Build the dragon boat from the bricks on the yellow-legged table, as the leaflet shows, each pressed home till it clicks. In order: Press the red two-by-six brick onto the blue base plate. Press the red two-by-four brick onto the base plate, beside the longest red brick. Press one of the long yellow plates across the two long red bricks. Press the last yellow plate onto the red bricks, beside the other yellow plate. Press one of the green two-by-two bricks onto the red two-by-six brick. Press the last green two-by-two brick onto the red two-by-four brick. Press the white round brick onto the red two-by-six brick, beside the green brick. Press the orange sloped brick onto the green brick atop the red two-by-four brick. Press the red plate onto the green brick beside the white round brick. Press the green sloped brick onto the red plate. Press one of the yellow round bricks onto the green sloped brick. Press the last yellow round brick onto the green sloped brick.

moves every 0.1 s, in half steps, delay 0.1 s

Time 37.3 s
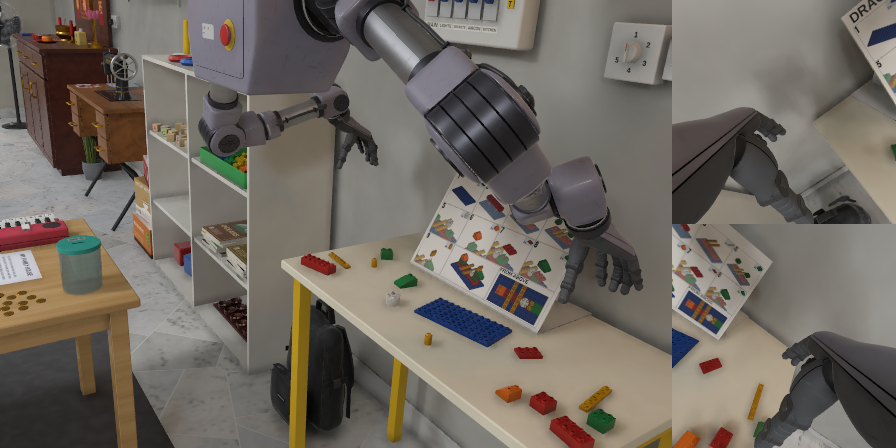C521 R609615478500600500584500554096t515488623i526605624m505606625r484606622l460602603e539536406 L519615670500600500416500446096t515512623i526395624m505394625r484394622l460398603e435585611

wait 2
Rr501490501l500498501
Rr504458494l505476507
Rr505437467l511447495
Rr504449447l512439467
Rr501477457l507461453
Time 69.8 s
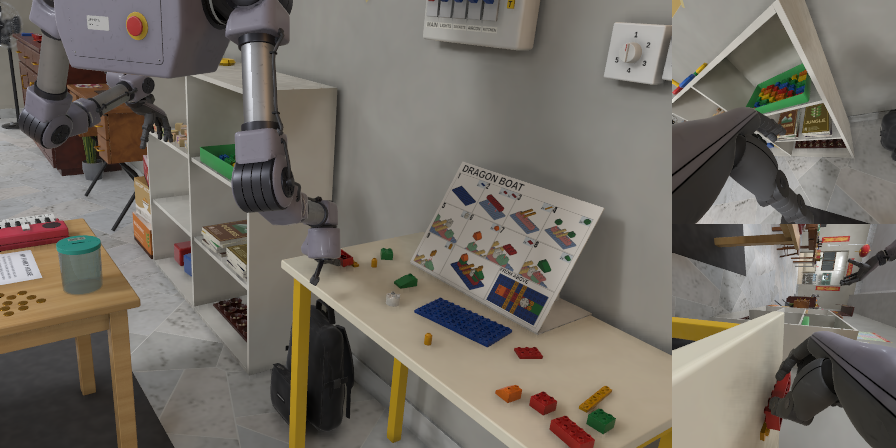C521 R503664609552558563426493567013t515526624i522564626m505544574r489540566l473538560e471584506 L368615705500600500461500408096t515512623i526395624m505394625r484394622l460398603e331585609

Rt500504500i499495500
Rt500504500i499494500
Rt500504500i499494500
Rt500504500i499494500
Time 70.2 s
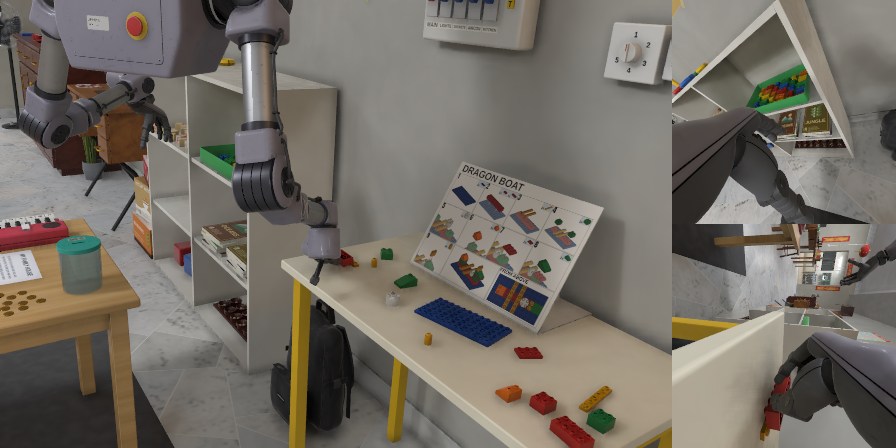C521 R503664609552558563426493567004t515531624i521557626m505544574r489540566l473538560e471584506 L368615705500600500461500408096t515512623i526395624m505394625r484394622l460398603e331585609

Rt500504500i500495499
R500498500t500501500i500502500
R500480500496506504500t500496500i501510500
R500462502493514508500t500492500i501514500
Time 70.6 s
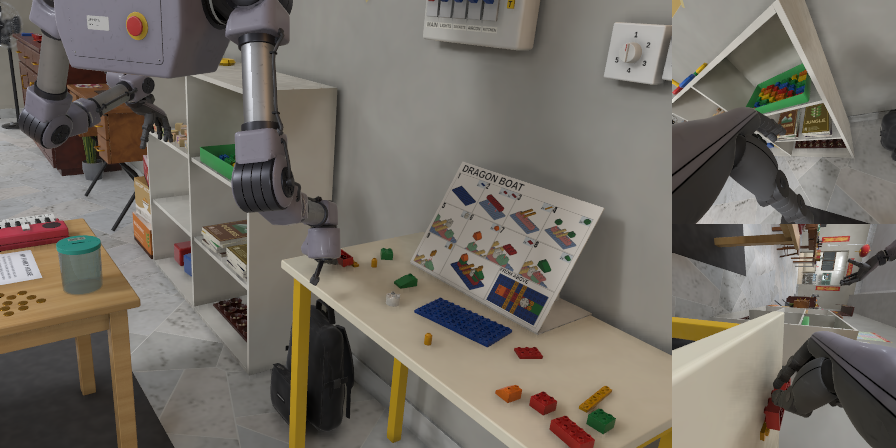C521 R503663609552558563426493567000t515536624i521551625m505544574r489540566l473538560e471584505 L368615705500600500461500408096t515512623i526395624m505394625r484394622l460398603e331585609

R502466506487526513500t500490500i501514500
R504478508485534517500t500489500i501512500
R507484510483542521500t500489500i501511500
R509486509482548525500t500489500i501511500
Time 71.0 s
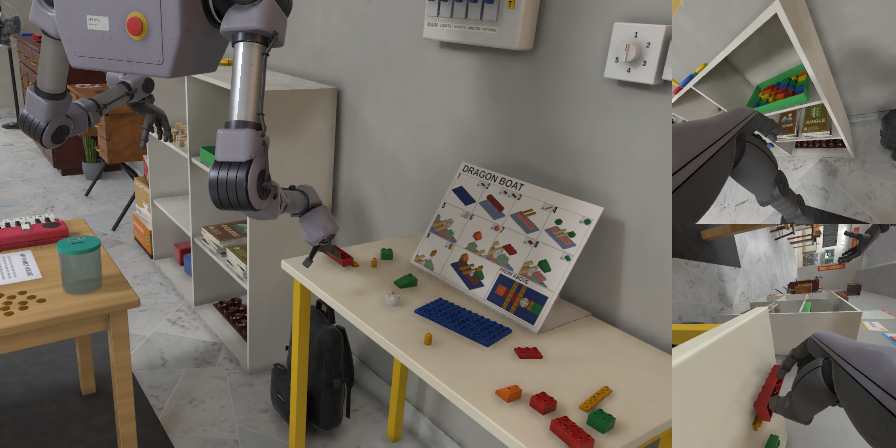C521 R504658610555568549439493579015t515525624i522568626m505544574r489540566l473538560e460585506 L368615705500600500461500408096t515512623i526395624m505394625r484394622l460398603e331585609

R511488511482552531500
R511490511486556535500
R513492509488556537500i500501500
R512494507492554537500
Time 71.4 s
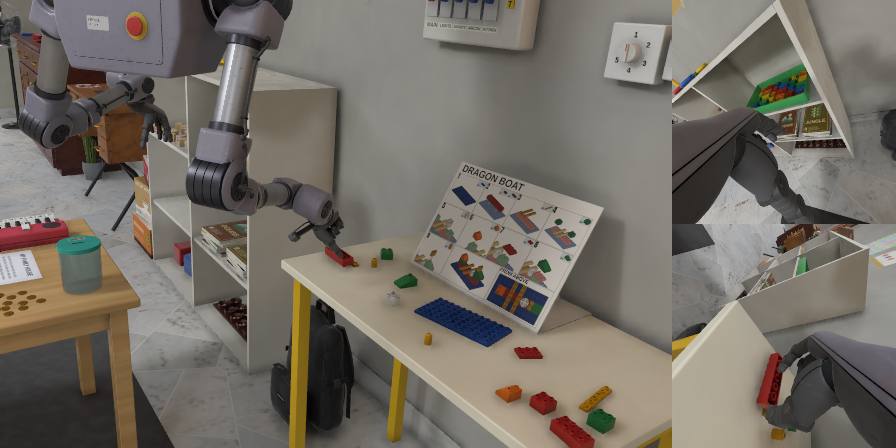C521 R506655611550584520473493596031t515515624i523578626m505544574r489540566l473538560e449587515 L368615705500600500461500408096t515512623i526395624m505394625r484394622l460398603e331585609

R516494507496556536500
R514496507500554538500
R514496505504554538500
R516496503508552536500
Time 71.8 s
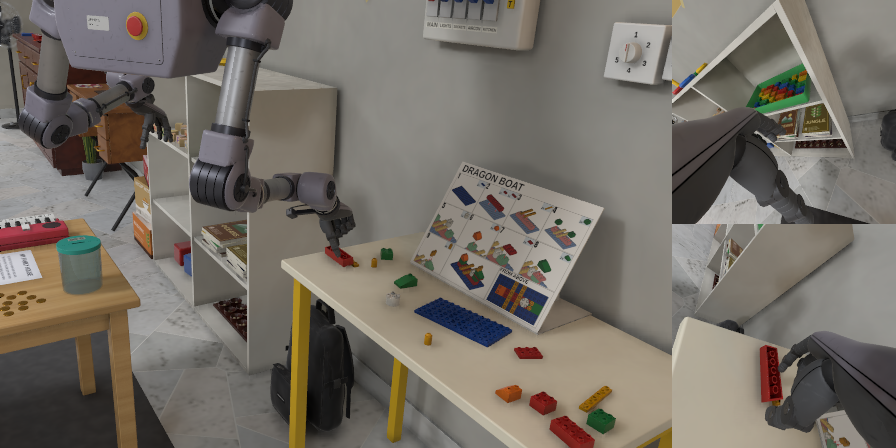C521 R508655611528596501515495599032t515515624i523579626m505544574r489540566l473538560e451589522 L368615705500600500461500408096t515512623i526395624m505394625r484394622l460398603e331585609

R514498501512552535500
R514500501516552535500
R514500501518554533500
R514502501522554531500
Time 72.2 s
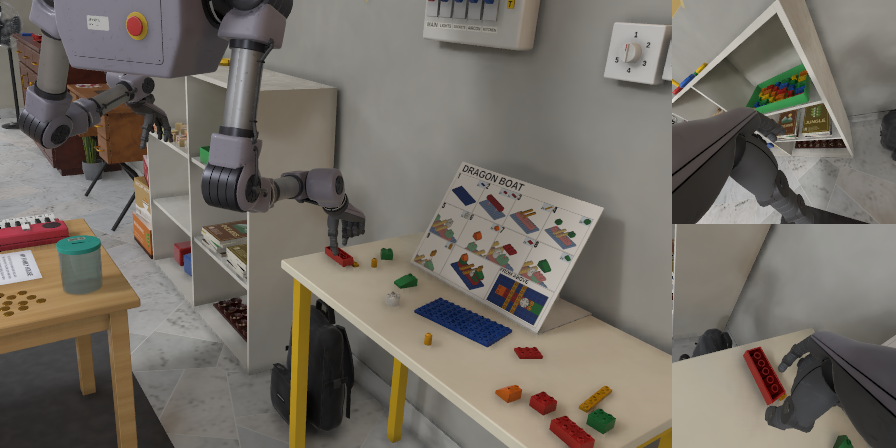C521 R511655612502600504553496585032t515514624i523579626m505544574r489540566l473538560e456590522 L368615705500600500461500408096t515512623i526395624m505394625r484394622l460398603e331585609

R512504499526554528500
R512504497528554526500
R510506497527550522500
R506510498525540514500
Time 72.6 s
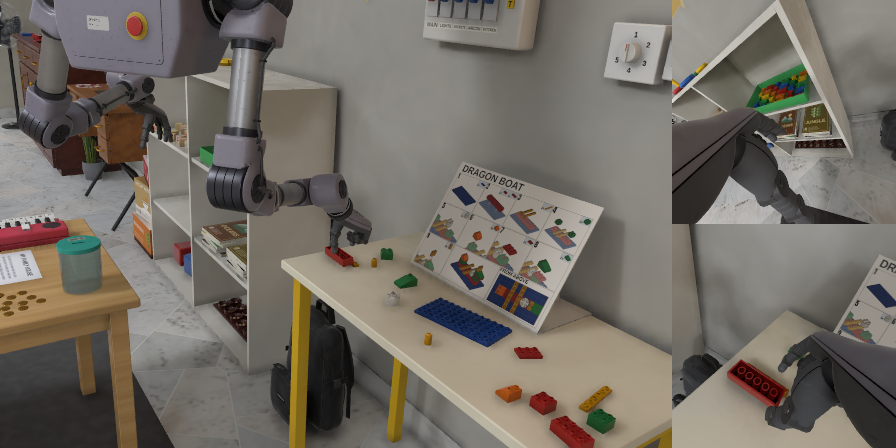C521 R513655612486596524582498557032t515514624i523579626m505544574r489540566l473538560e457590520 L368615705500600500461500408096t515512623i526395624m505394625r484394622l460398603e331585609

R502510498519530509500
R500506500510516505500
hold
hold
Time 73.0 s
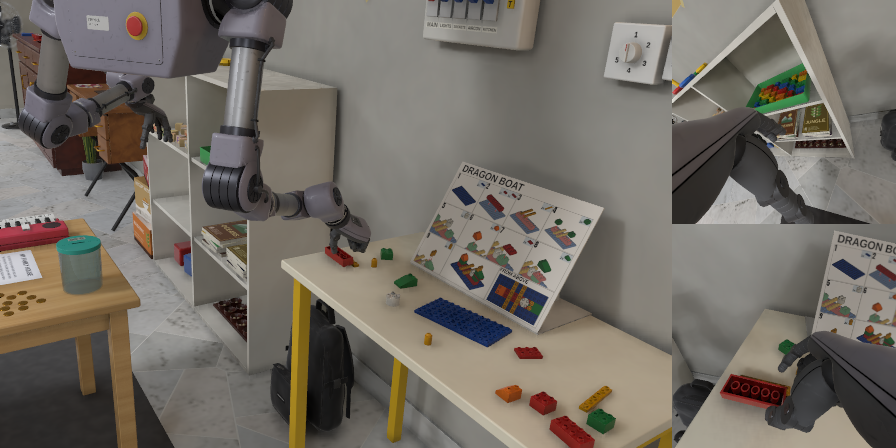C521 R514656613485590540593499537032t515514624i523579626m505544574r489540566l473538560e456589519 L368615705500600500461500408096t515512623i526395624m505394625r484394622l460398603e331585609

hold
R502510500500498500500t500503500i500497500
R504522500t500505500i499495500
R504530500t500505500
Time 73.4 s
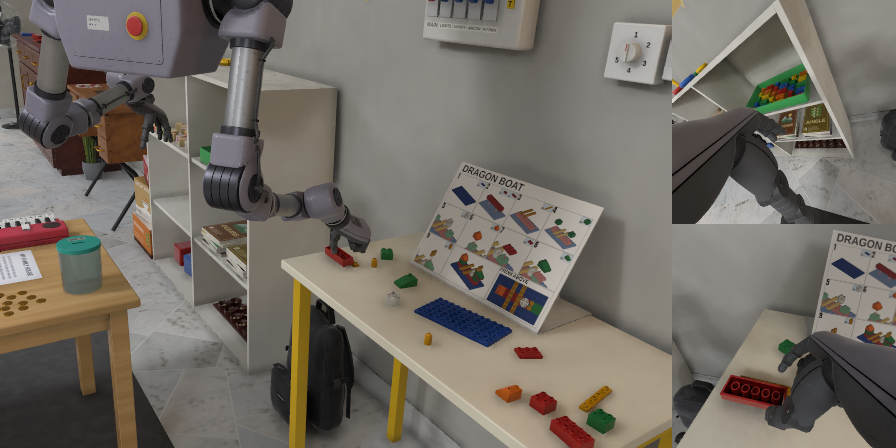C521 R514657613485590540593499538031t515515624i523578626m505544574r489540566l473538560e457589519 L368615705500600500461500408096t515512623i526395624m505394625r484394622l460398603e331585609

R502530500i500496500
R500526498t500509499i499492499m500500498r500501498l500500498
R500518498t500501500i500499500m500499500r500501500l500499500
R500510500m500500501
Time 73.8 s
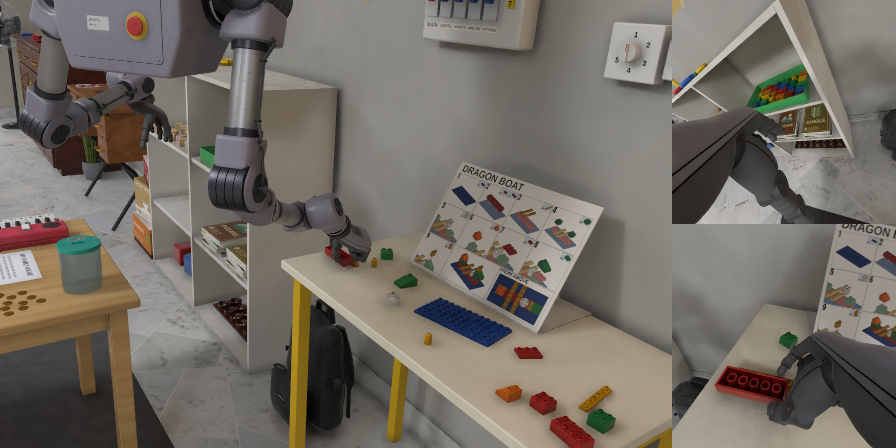C521 R514663613485590540593499538024t515520624i523573626m505544574r489540566l473538560e458590521 L368615705500600500461500408096t515512623i526395624m505394625r484394622l460398603e331585609

Rm500500501r500500501l500500501
Ri500503500
hold
Ri500503500
hold
Rt500502500i500500501
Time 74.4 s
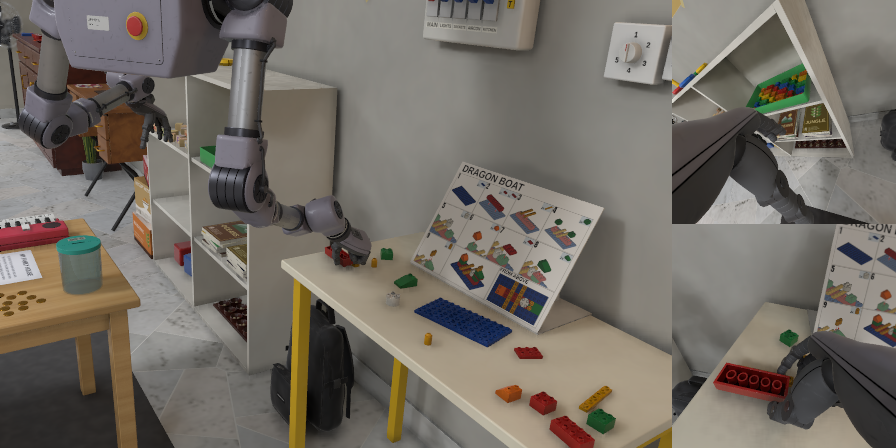C521 R514665613485590540593498538023t515520624i523573625m505544574r489540566l473537560e458590521 L368615705500600500461500408096t515512623i526395624m505394625r484394622l460398603e331585609

Rt500505500i500496500
Rt500505500i499495500
Rt500505500i499494500
Rt500499500i499494500
Ri499494500
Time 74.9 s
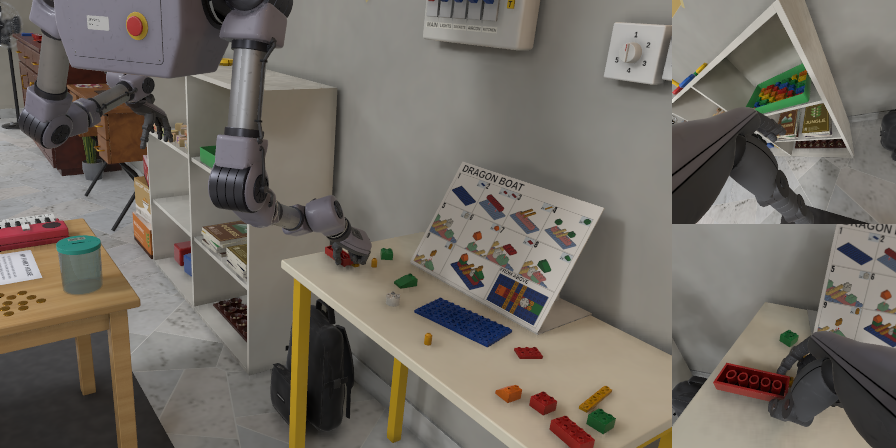C521 R514664613485590540593498538018t515524625i523570626m505544574r489540566l473538560e458590521 L368615705500600500461500408096t515512623i526395624m505394625r484394622l460398603e331585609

Rt501502499i500497499
R498504498t501507499i500493498m500500499r500500499l500500499
Rt501512498i499490497m500500497r500500497l500500497
Rt501514497i499485496
